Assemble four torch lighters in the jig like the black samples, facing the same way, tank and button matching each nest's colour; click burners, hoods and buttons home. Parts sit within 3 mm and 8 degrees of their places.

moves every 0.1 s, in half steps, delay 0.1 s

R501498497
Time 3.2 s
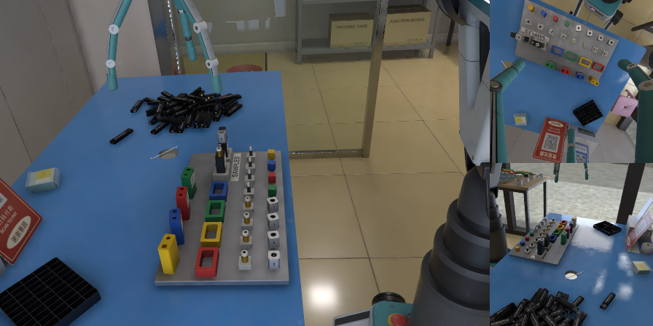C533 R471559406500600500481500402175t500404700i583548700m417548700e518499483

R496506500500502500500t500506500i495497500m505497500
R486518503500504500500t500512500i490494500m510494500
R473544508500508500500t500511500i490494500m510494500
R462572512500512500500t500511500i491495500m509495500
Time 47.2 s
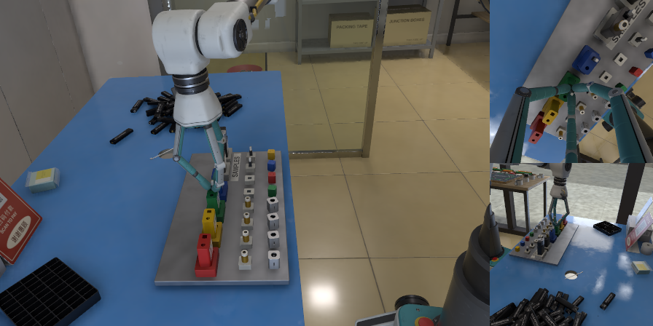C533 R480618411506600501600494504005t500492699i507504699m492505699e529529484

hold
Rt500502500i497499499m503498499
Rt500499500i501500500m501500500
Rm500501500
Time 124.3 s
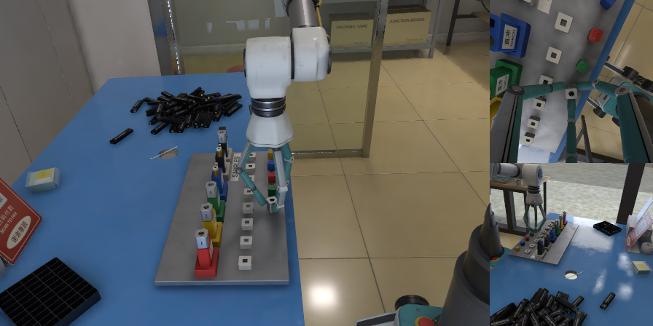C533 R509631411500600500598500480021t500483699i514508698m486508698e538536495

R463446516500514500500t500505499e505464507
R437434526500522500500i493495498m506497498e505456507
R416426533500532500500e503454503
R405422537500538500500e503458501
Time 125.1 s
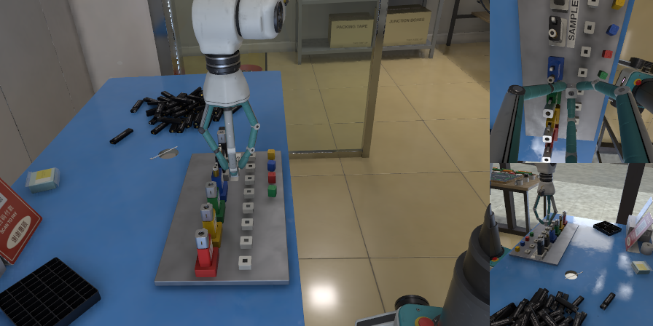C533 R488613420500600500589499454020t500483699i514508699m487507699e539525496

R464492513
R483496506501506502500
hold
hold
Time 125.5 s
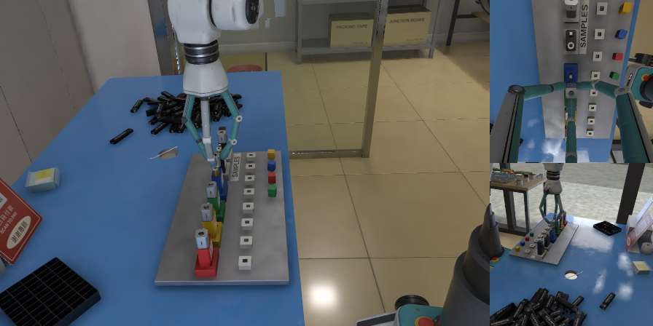C533 R481610423500600500585500448020t500483699i514508699m487507699e538524495

hold
hold
R501502497500504500500
R501508497500508500500
R501516497
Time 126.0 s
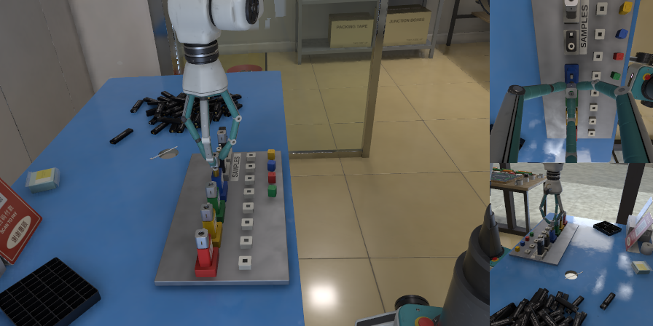C533 R481610424500600500584500446020t500483699i514508699m487507699e538524495

R501520497
R501526497t500505498i494494498m506498498
R501530497
hold
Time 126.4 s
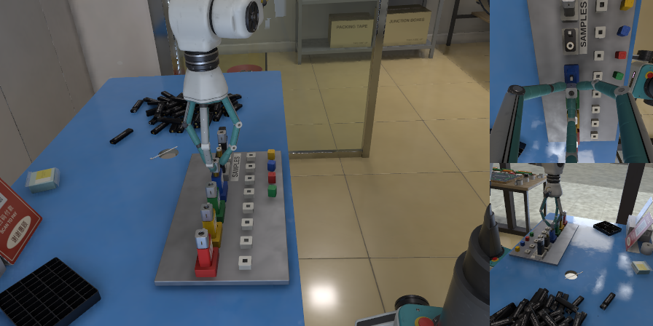C533 R480614423500600500583500444020t500483699i515508699m487508698e537526494

R501512497
hold
Ri492495497m505496499
hold
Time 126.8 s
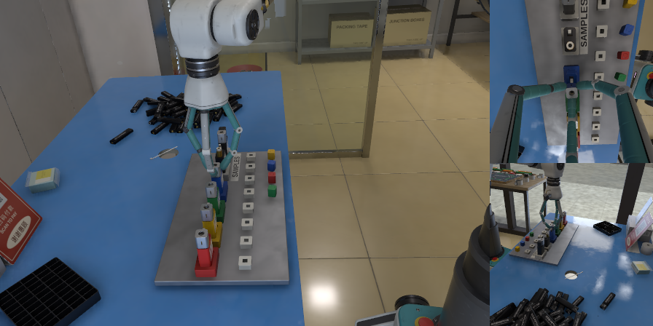C533 R480616423500600500583500444020t500483698i515508699m487508698e537527494

hold
Rt500504499i494496498m504498499
Rt500501500i498499500m501499500
Rt500499500i501500500m500501500
Rt500499500i501501500m499501500
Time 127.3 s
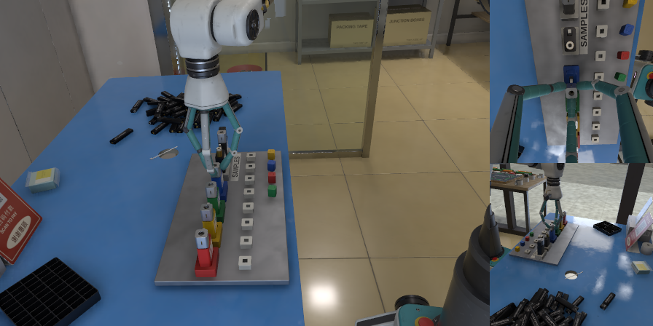C533 R480616423500600500583500444020t500483699i515508699m487508699e537527494

Rt500498500i502501500m498501500
Rt500498500i502501500m497501500
Rt500498500m498501500
Ri502501500m497502500
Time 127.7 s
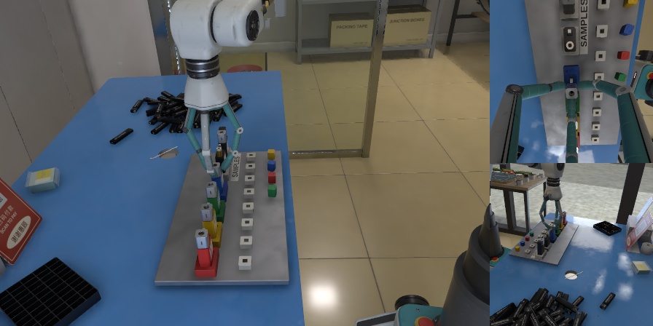C533 R480617423500600500583500444025t500480699i517509699m485509699e537527494

R502494499t500499500
R502486499t500499500i501501500m498501500
R501474497t500501500i498499500m502499500
R500464496t500507500i493496500m507496500
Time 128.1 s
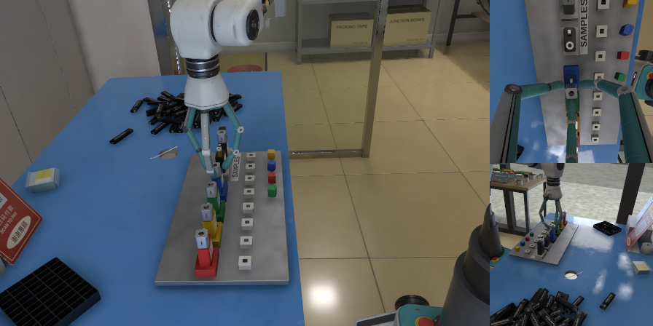C533 R480616424500600500583500444030t500479699i519511699m482511699e537527494

R500462496t500510500i491495500m509494500
R500470496t500501500i497498499m503498499
Rt500506498i490494497m509495497
Rt500508498i490494497m510494497
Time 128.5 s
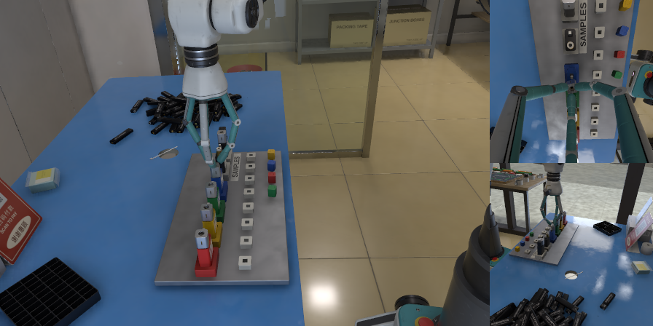C533 R480611423499600500583500444013t500486699i511506699m489506699e537525494

R501496497t500499501i501501501m498501501
Rt500500502i501501502m499501502
Rt500501502i499500502m500500502
Rm502499501
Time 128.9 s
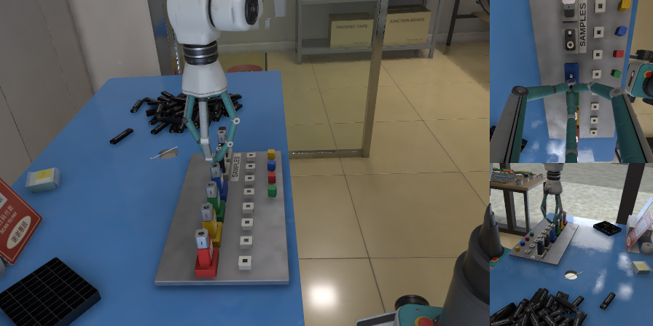C533 R480610423500600500583500444008t500488699i508505699m492505698e537524494

Rt500505500i496498500m503498500
Rt500506500i496498500m504498500
Rt500502499i498499499m502499499
Rt500505498i493496497m507496497
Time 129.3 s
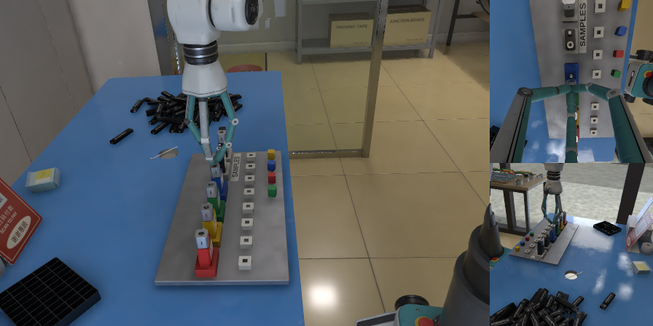C533 R480610423500600500583500444000t500493700i505503700m494503700e537524494

Rt500506498i492495497
Rm507496498
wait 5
R502496499
hold
hold
R502498499500486500500t500503499i495497498m505497498
R503500501500474500500t500495499i503501499m497502499e503496501
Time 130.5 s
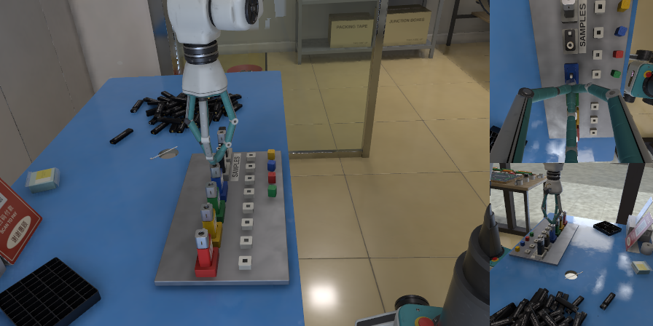C533 R480610423500600500583500444000t500494700i505503700m495503700e537524494

R503500503500462500500t500486499i512507499m489507499
R501500504500460500500t500485500i514508500m486508500
R503502501500470500500
hold
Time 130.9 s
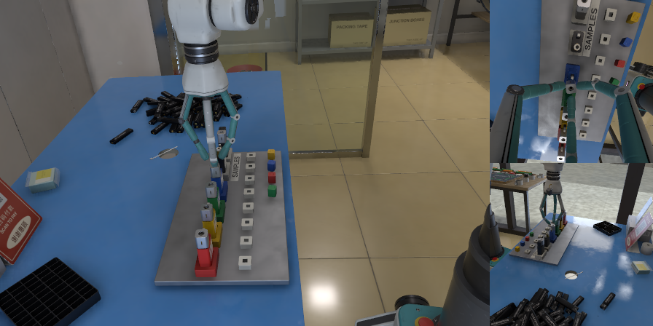C533 R481610424500600499592500461027t500480699i517510700m483510699e538524495

R501512497m499501500
R501522497
R501528497
R502526499
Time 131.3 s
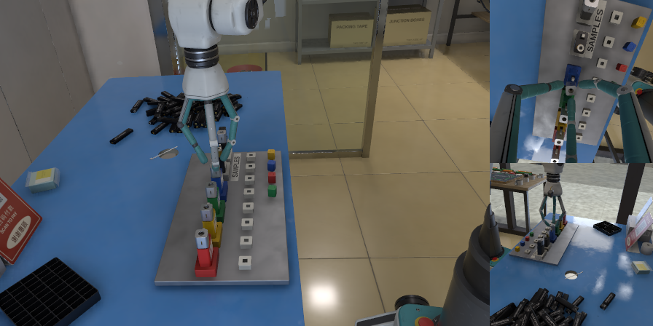C533 R480613424500600499594500465031t500478700i519511700m481511700e538525495

R502516499
hold
hold
Rt500503500i497498500m502499500
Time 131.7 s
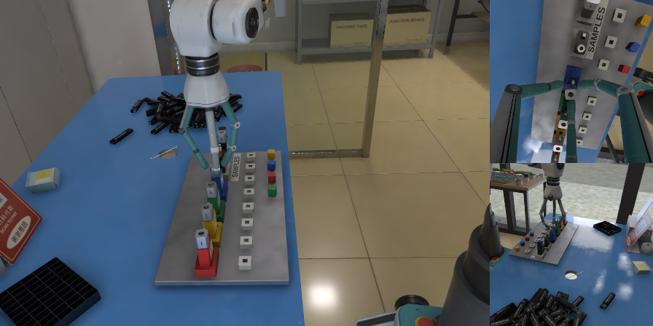C533 R481616424500600500594500465031t500478700i519511700m481511700e538527495

Rt500508500i495497500m507496500
Rt500505500m509495500
Rt500501500i495497500m500499500
Rt500503499i497499499m502498499
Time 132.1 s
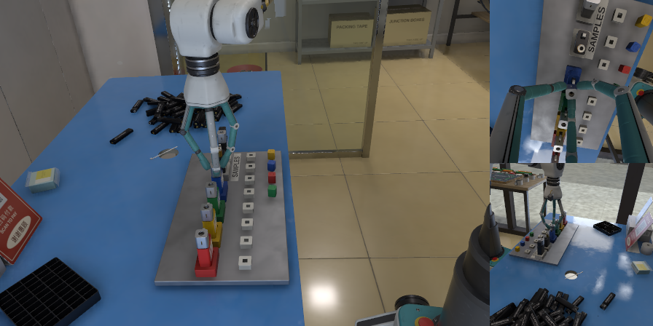C533 R481616424500600499594500465022t500483700i515508700m485509700e538527495

Rt500508498i493496497m508495497
Rt500507498i495497498
Rm508495497
hold
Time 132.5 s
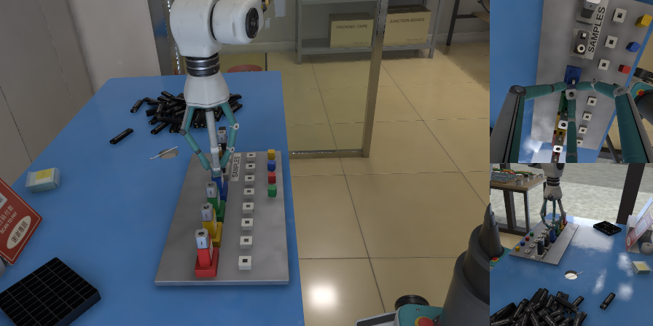C533 R481616424500600499594500465020t500484700i514508699m485510700e538527495

Rm506494497
Ri495496498m506494498
hold
hold
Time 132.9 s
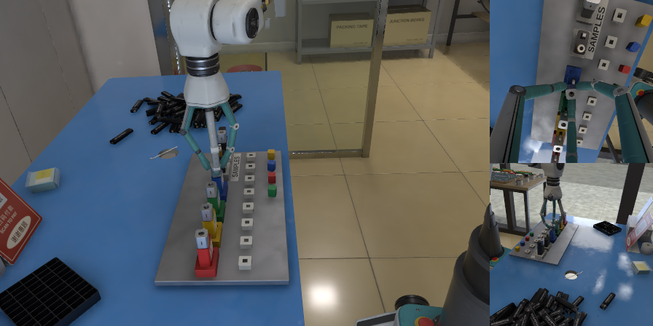C533 R481616424500600499594500465020t500484700i514508700m485509700e538527495

R501498497500534500500
R501498497500564500500
R501498497502562499500e501500502
R501498497502540499500t500504499i496498499m504495499
